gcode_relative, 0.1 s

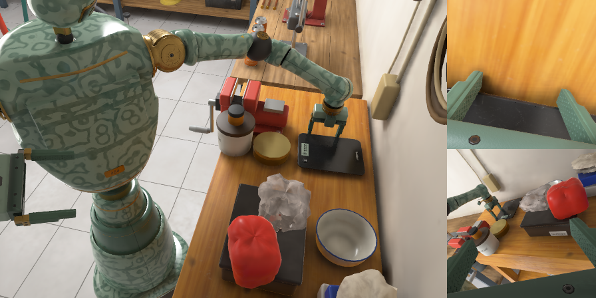R 383 -113 363, 23 94 -26, 91 -30 -28, 110. L 295 718 17, -5 4 -100, 66 75 0, 89. Camera 881 -85 878, -59 37 -72, 53 85 1

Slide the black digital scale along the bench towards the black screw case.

T1 G91 G1 X0.1 Y0.0 Z0.0
T2 G91 G1 X11.1 Y-10.1 Z0.0 A-0.8 B-0.7 C-0.8 S89.1
